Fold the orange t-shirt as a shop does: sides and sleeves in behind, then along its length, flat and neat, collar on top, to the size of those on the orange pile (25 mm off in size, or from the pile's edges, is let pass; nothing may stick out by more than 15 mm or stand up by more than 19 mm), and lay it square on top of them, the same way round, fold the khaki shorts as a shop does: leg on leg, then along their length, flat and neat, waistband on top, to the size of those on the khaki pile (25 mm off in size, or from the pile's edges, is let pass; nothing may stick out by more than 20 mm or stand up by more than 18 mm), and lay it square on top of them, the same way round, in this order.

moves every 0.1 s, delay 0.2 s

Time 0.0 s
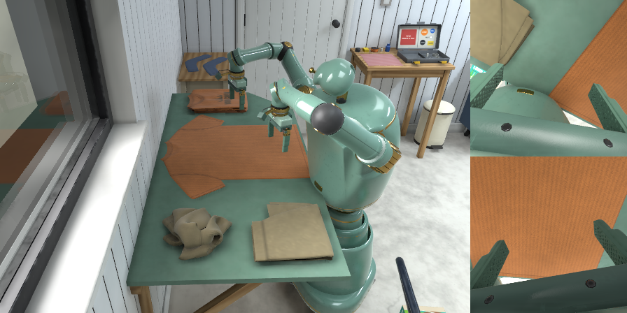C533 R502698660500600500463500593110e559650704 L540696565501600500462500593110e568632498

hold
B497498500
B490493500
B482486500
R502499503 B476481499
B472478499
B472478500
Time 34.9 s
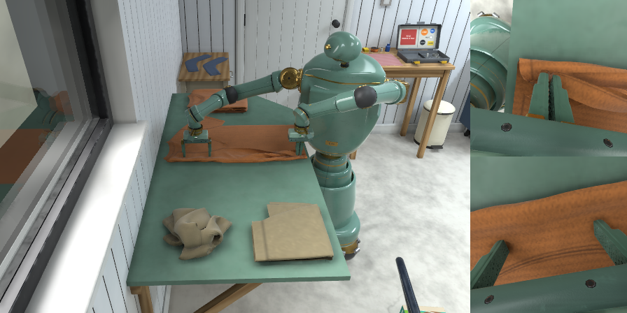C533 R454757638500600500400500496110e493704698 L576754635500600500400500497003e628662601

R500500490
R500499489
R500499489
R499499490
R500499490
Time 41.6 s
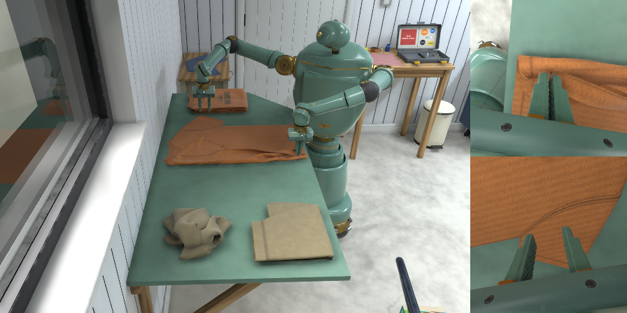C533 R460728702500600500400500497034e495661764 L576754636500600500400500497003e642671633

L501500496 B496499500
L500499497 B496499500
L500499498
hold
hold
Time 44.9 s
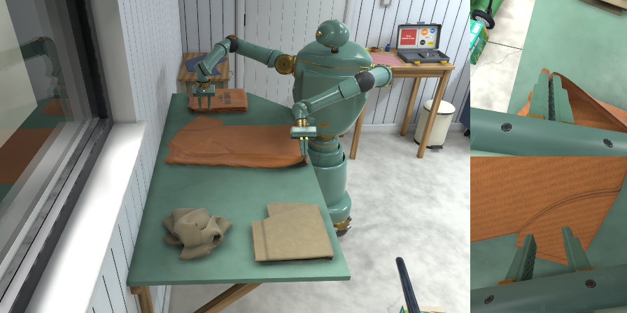C533 R459728705500600500400500497034e495661767 L578740610502571429400500497003e638663640

Le516543483
Le515547487
L500499499e513548493
Le510550499
Le508551504
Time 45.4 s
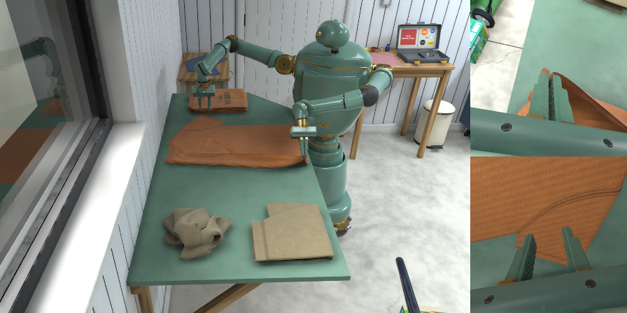C533 R460728705500600500400500497034e495661767 L578740610502571430400500497003e645679634

L501500499e505551509
Le502550514
L501499499e499548519
Le497544523
Le495539526
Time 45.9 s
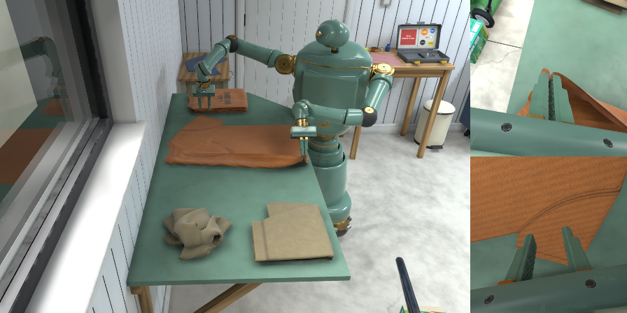C533 R460728705500600500400500497034e495661767 L578740610502571430400500497003e648706637

L501500500e493535528
Le491530530
Le490525530
L501499500e490521529
L501500503498500500500e492517526
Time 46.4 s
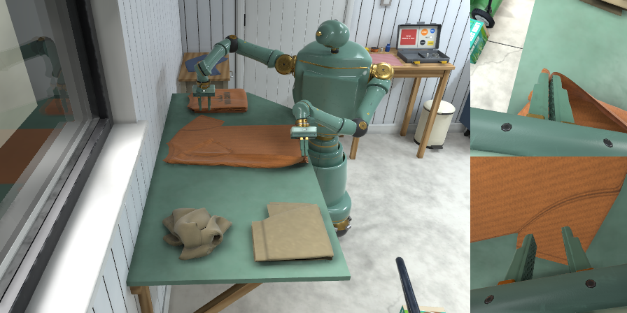C533 R460728705500600500400500497034e495661767 L578740610502571430400500497003e644726651

L500499509495500500500e496512518
L500498515494500500500
L500499519494500499500
L499499521494499499500
L499499521494499499500
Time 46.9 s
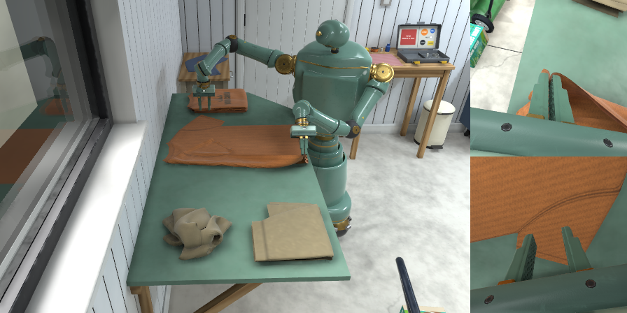C533 R460728705500600500400500497034e495661767 L578740613502567426400500497003e641734662

L500500520495500500500
L500502519496500500500
L500505519497500500500
L500508519498500500500e502506509
L500509518498500500500
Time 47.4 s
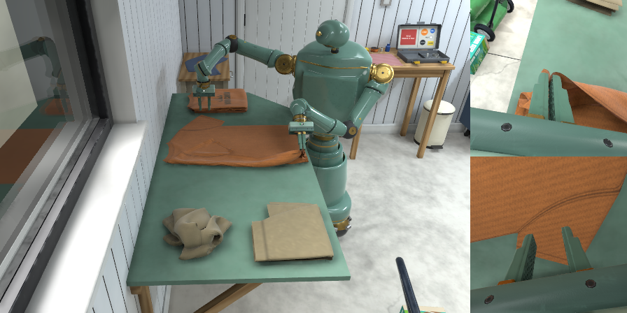C533 R460728705500600500400500497034e495661767 L577740624502560420400500497003e641739670

L500510516498500499500
L500510514498500499500
L500508511498500500500
L501506507498500500500
hold
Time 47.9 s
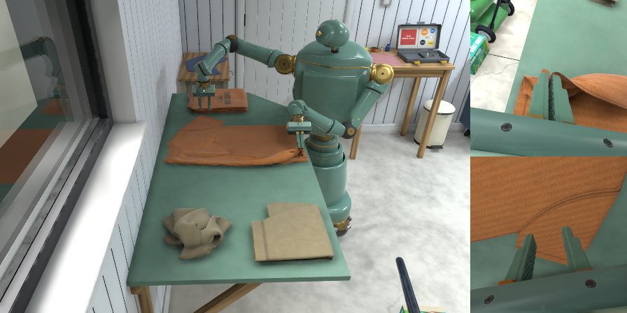C533 R460728705500600500400500497034e495661767 L577744633503556417400501497003e642742675

L500501501
hold
L500499501
hold
R502501496500503500503
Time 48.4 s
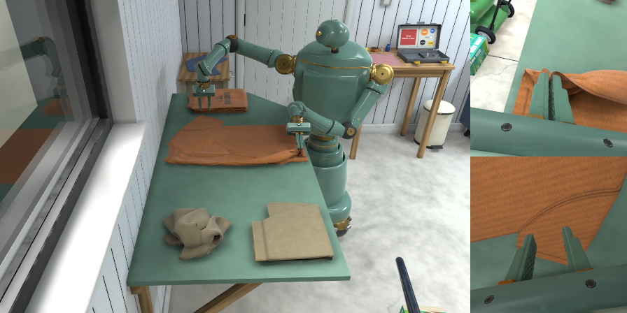C533 R460728705500600500400500497034e495661767 L577746635503555416400501497003e643743676

R505503488500507500500
R507506481500510500503
R509508476500511500500
R509508475500510500503
R509507479500508500500e491544489
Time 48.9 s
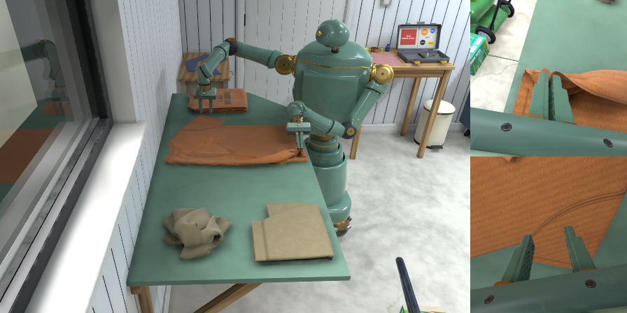C533 R462730699500600500400500508040e494664764 L577746635503555416400501497003e642743676

R507506483499507500500e495569486
R505506483499507501500e499564483
R506510478500509501500e501543477
R511512470500510500505e501531470
R513513466500511500500
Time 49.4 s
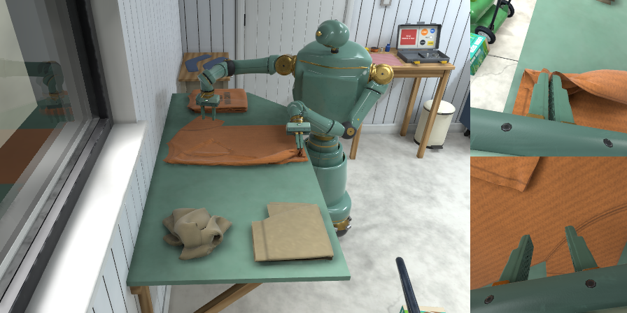C533 R466735688500600500403500524043e490690756 L577746636503555416400501497003e642743676

R513514465500511501503
R513514467500511501500
R513515468500511500500
R513518468499511500500
R513520468499511500500
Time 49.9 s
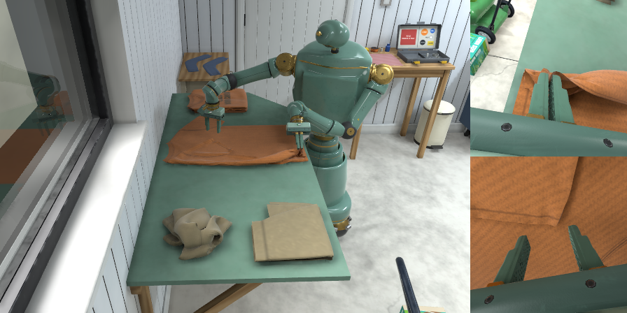C533 R472742672500600501409500542051e492704739 L577746635503555416400501497003e642743676

R512519471499511500500
R511518475499511501500
R507511485499508501500
R503504495
hold
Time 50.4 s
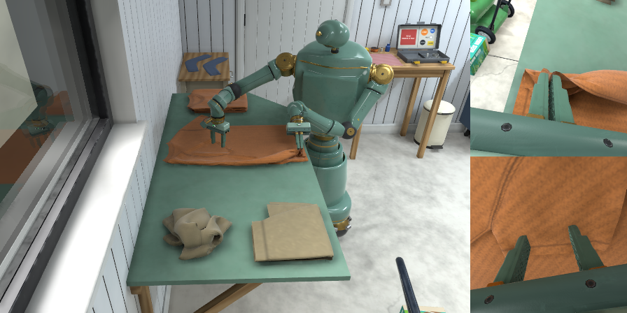C533 R479753655500600500421500561051e497711724 L577746635503555416400501497003e642743676

R500500501500500500500
hold
hold
hold
R500501501
R500502501
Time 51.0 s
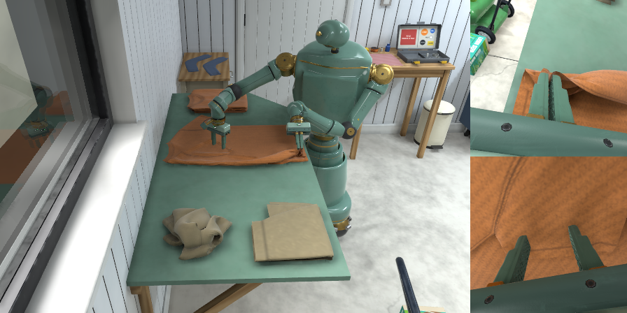C533 R479753654500600500422500562051e497712723 L577746635503555416400501497003e642743676

R500503500
R501503500
R501503500
R501503501
R500504501e503505499
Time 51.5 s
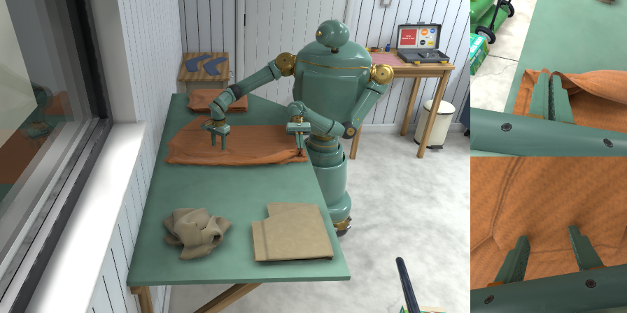C533 R479755654500600500422500562051e498713723 L577746635503555416400501497003e642743676

R500504500
R501503500
R500503501
R500503501
R500499500
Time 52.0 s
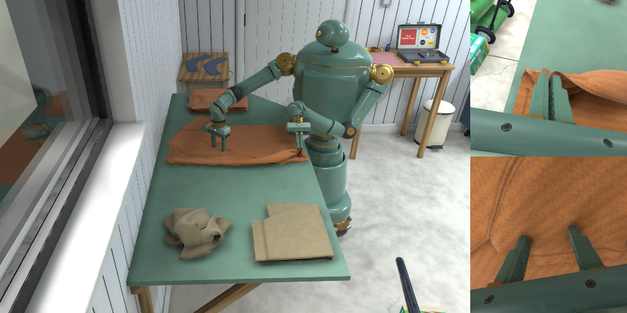C533 R479757654500600500422500562051e499714723 L577746635503555416400501497003e643743676

hold
hold
hold
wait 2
R498500502
R496500503
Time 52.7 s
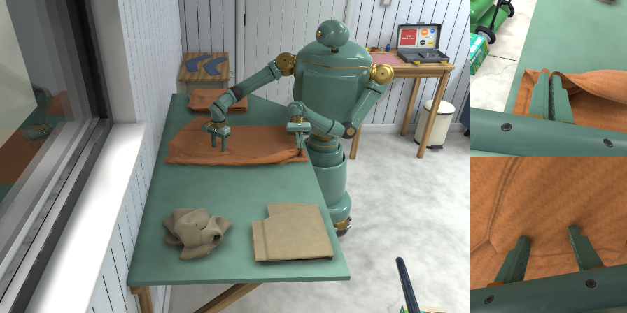C533 R479757654500600500422500562051e499714723 L577746635503555416400501497003e643743676

R494500505
R492500506
R491499506
R491499506
R491500506
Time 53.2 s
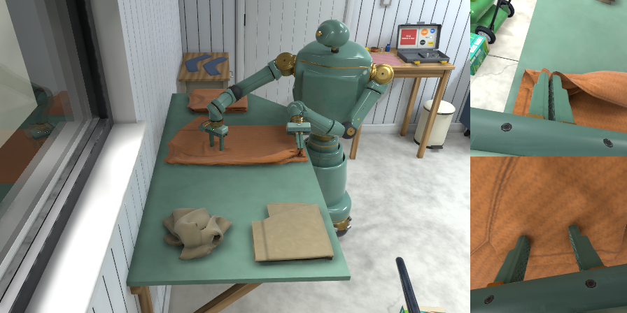C533 R476757656500600500422500562051e498714724 L577746635503555416400501497003e643743676

R491500505
R491499505
R492499505
R494500504
R496500503
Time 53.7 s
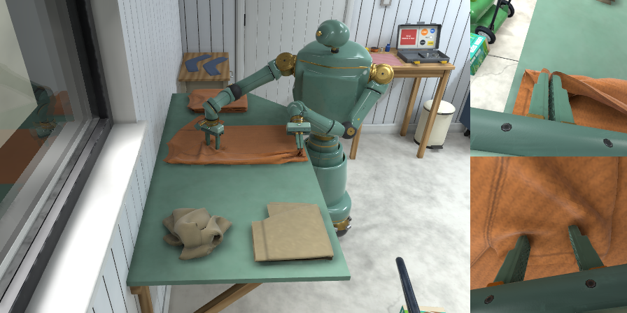C533 R471757659500600500422500562051e497713725 L577746635503555416400501497003e643743676

hold
hold
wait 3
R498499501 L501501503
R496498502 L501502506e501501500
R495497502 L501502507e501500500
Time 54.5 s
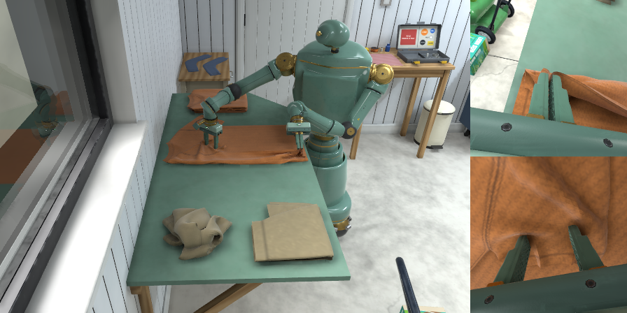C533 R469757660500600500422500562051e497713726 L577746635503555416400501497003e643743676

R495498501 L501501507e501500500
R496499501 Le500499497
Le500498493
L501499501500500501514
R497499501 L501499503500500501506
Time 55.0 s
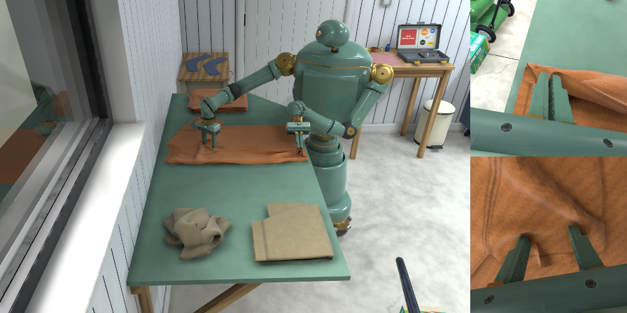C533 R467756661500600500422500562051e497712725 L577747638502555416400500497003e643743676

R493499502 L501500506501500500516
R491499502 L500500506
R491500501 L500500505501499500500e498499501
L501500504e499497496
R499499501 Le500496493
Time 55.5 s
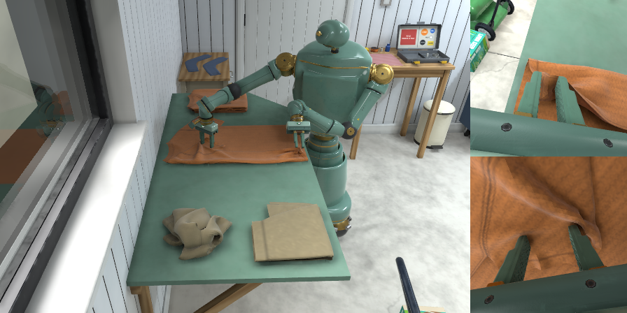C533 R464756661500600500422500562051e497712725 L578747641502555417400500497019e643743676

R498499501 L500499501500500500510
R494500501 L500500503501500500500
R490500502 L500500504501500500511
R488499502 L500500504501500500500
R490499501 L500500504
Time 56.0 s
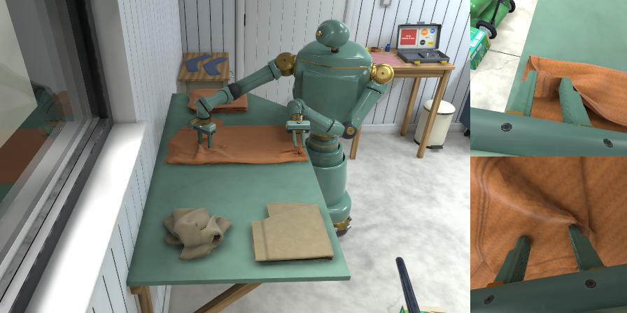C533 R461757661500600500422500562051e497711724 L578747642502556417400500497040e643742675

R495499501 L501500502501500500500e500499498
L501499501e500497493
R498499500
R492500501 L500499501501500500503
R487499502 L500499502503500500504
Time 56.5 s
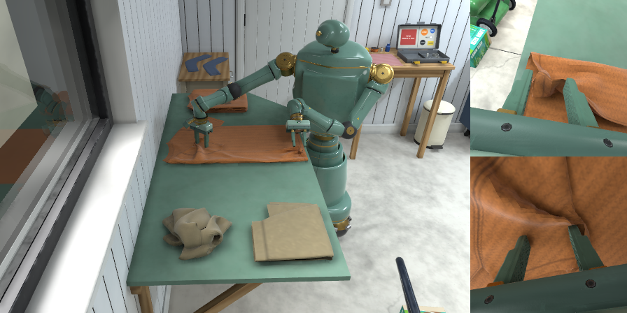C533 R458756662500600500422500562051e497710722 L578747643502557418400500497040e642742674

R484499503 L500499502503500500500
R483498503 L500499502502500500503
R483499503 L500499502502500500500
R485499502
R488499501 L501499500
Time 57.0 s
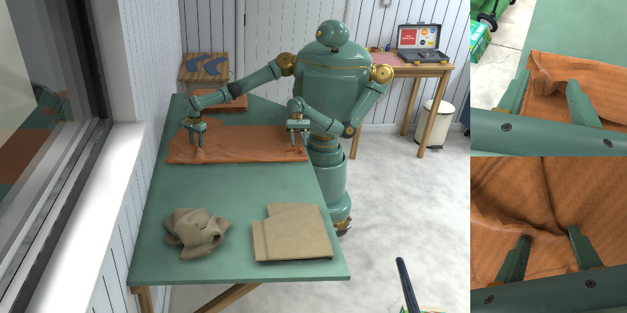C533 R450756663501600500422500562051e497707718 L577747644502561421400500497047e642742675

R491499501
hold
L500500500500500500503
hold
hold
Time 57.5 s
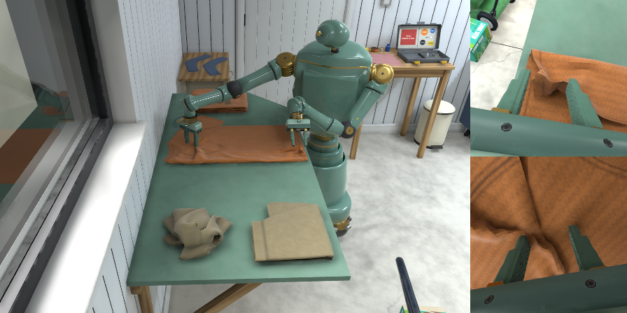C533 R445756663500600500422500562051e498704713 L578747644502561421400500497047e642742676

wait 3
R499490496497502504490 L501496497500500500494
R498482492493505507480 L501492492500500500490
R499481490492506508500 L501492490
R499484488492505508496 L501494490500500500494
R497491485492505507500 L501497489501500500500e501498495
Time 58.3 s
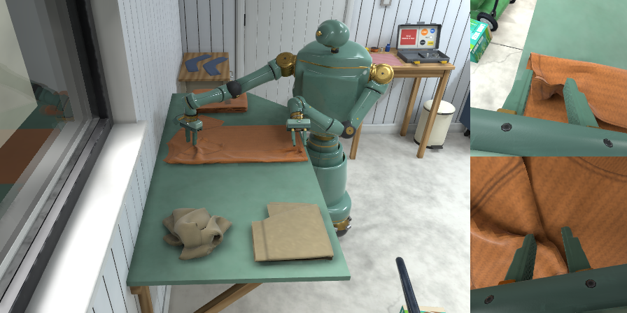C533 R445752661495600495424499565031e497705717 L578746642502562421400500497040e641741675

R496497482493505506497 L501499489502501500495e501499496
R495500481493505506500 L501500490e502499494
R494501480493505507497 L502501491502500500495e502498493
R495502480493505507500 L502502493
R496503482493505506500 L502505495503500500500
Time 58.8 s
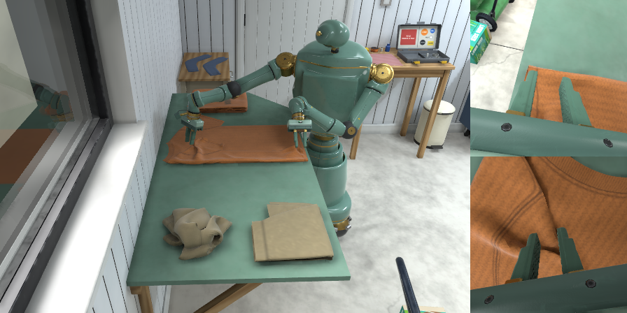C533 R443748653481597483431499572024e497707719 L578744636502563422400500498029e642740672

R497508485494503506500 L502514499504500500500
R498512489495501506500 L501522502505500500500
R499509494 L501516502504500500500
hold
hold
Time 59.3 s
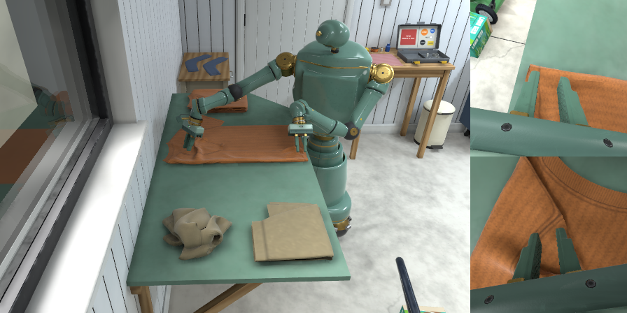C533 R440752644468591474436500577021e499710717 L579751634502568427400500497024e644740670

hold
L500500500
R500501500
R500502500
R501502500
R501502501
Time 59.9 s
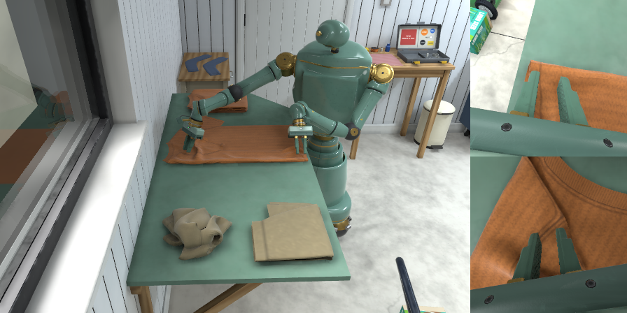C533 R440753643468591473436500577021e499711717 L579752634502569428400500497024e644741670

R500503500
R500503500
R501503500
R500503501
R500503501
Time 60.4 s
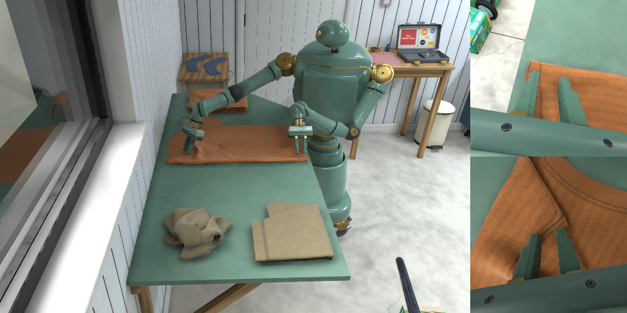C533 R440755643468591473436500577021e499711717 L579752634502569428400500497024e644741669

R500503500
R501503500
R501499501
hold
hold
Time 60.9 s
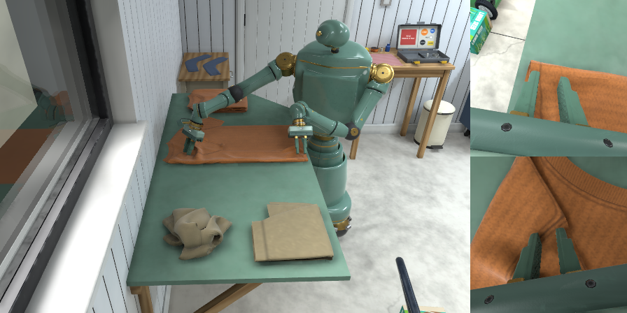C533 R440757643467591473436500577021e499712717 L579752634502569428400500497024e644741669

R500499500
hold
hold
R500500500
R498500499
R495499497
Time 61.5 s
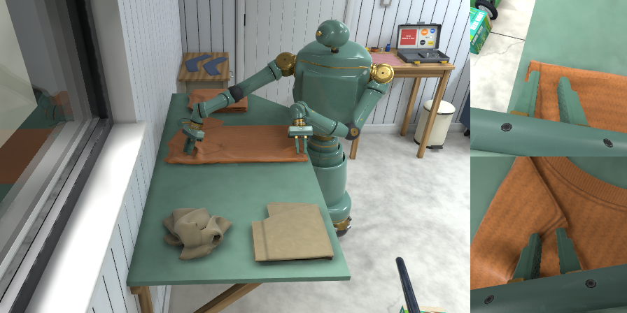C533 R440756643468591473436500577021e499712717 L579752634502569428400500497024e644741669

R492499496
R491499496
R491499496
R492499495
R493499496
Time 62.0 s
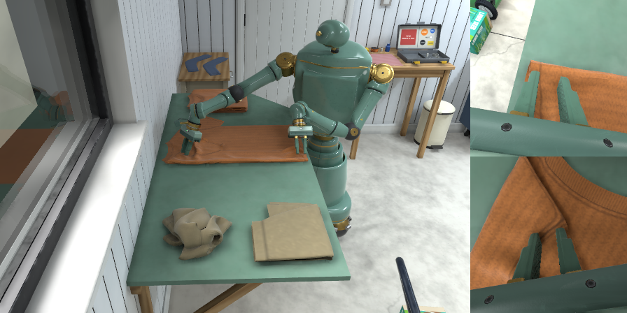C533 R437756642468591473436500577021e500710713 L579752634502569428400500497024e644741670

R495499497
hold
R499499500
hold
hold
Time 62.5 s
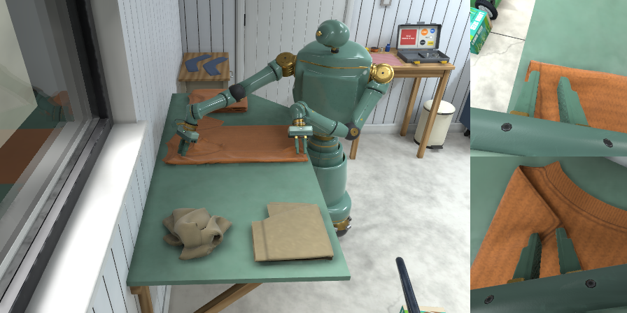C533 R434756640468591473436500577021e501706707 L579752634502569428400500497024e644741670

R503488503 L500502502
R505477507500501500500 L500504504
R507476513501505497500 L500503505
R510482519503508493504 L501501504
R512485526504510491500 L501501503
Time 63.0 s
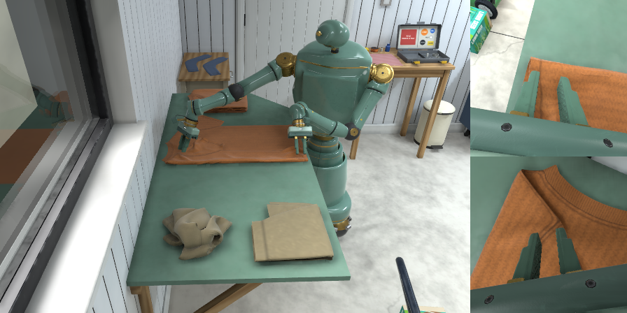C533 R435750642468591474437500578021e500707710 L579753635502569428400500497024e645741670

R514486533504511491500 L500500504
R515488539505511491500 L500500504
R516489543505511490504 L500500504
R516490544505511490500 L500500503
R516491545505511490500 L500500503
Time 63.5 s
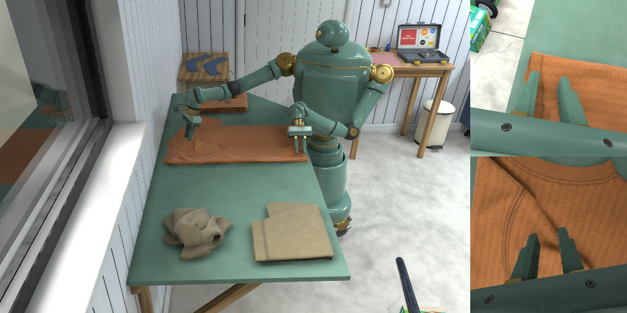C533 R442743658478597486453502588029e496707721 L579754637502569428400501497024e645742671

R515492543504511490500 L500500503
R514494540504511490504
R513496535505510490500 L500500502
R511497528505510491500
R506498516503507494500
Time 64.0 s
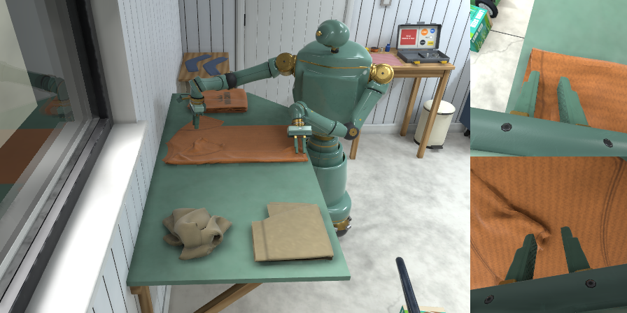C533 R450739680492600496473502596033e492703740 L579754638502569428400500497024e644742672

R502499506
hold
R501499501
L501499501
hold
hold
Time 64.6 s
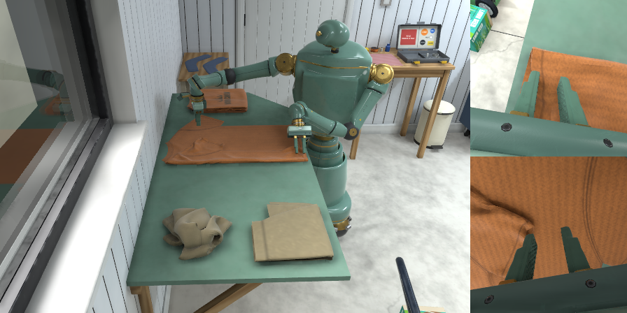C533 R452738686499600500480500598033e491699745 L579754638502569428400500497024e644742673

B499500500
B498499500
hold
B498499500
hold
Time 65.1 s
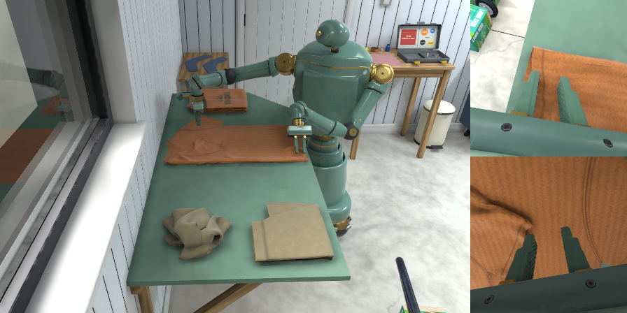C533 R452738686499600500480500598033e491699746 L579754639502569428400500497024e644742673

B497499500
B497499500
B497499500
B496499500
B496499500
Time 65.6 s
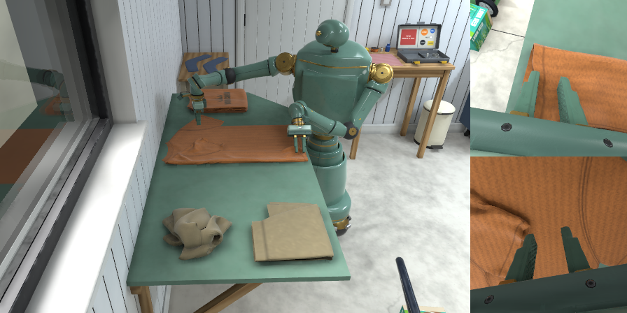C533 R452738688499600500480500598033e491699747 L579754640502569428400500497024e644742675

B496499500
B496498500
B496498500
B495498500
B495498500
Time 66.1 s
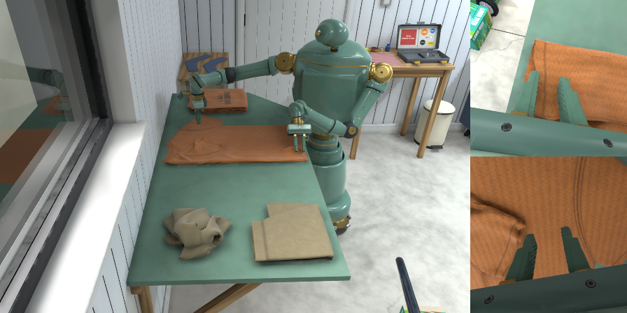C533 R452738690499600500480500598033e491699749 L579754642502569428400500497024e644742677

B495499500
B495499500
B495498500
B495498500
B495498500
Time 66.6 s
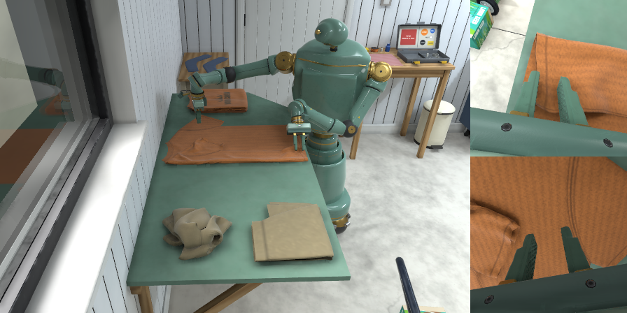C533 R452738693499600500480500598033e491699752 L579754645502569428400500497024e644742680

B495498500
B495498500
B495498500
B495498500
B495498500
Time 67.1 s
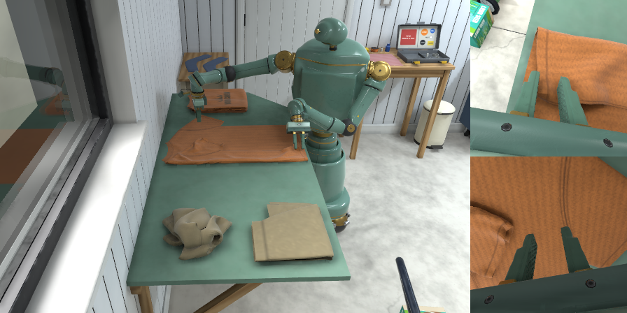C533 R452738696499600500480500598033e490699755 L579754648502569428400500497024e644742683

B495499500
B496499500
B496498500
B496498500
B496499500
